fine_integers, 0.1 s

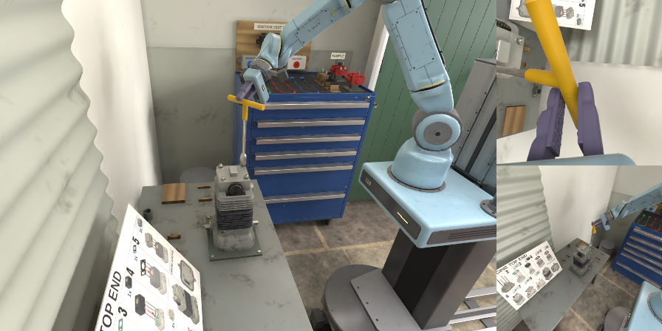R 612 -94 445, 60 60 -52, 41 33 85, 14. Camera 746 663 691, -18 -84 -51, -98 18 5
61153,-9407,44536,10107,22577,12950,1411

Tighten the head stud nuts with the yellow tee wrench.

61231,-9135,46178,9923,22411,13230,0
